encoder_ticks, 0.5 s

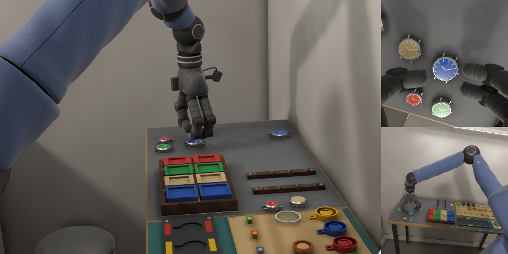R joints 129 1 -130 93 -49 37 -72, 772 112 29, 0 0 -100, -27 -96 0, 46, tips 0 -35 159, 15 33 160, -15 34 160. Torso joints 414. Base. Camera -157 -1076 550, 58 75 -32, 78 -62 -5
3515,2056,564,3106,1495,2468,1225,46,0,-35,159,15,33,160,-15,34,160,414,0,0,2048

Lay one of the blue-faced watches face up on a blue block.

3505,2055,563,3107,1498,2456,1228,46,0,-35,159,15,33,161,-15,34,160,414,0,0,2048
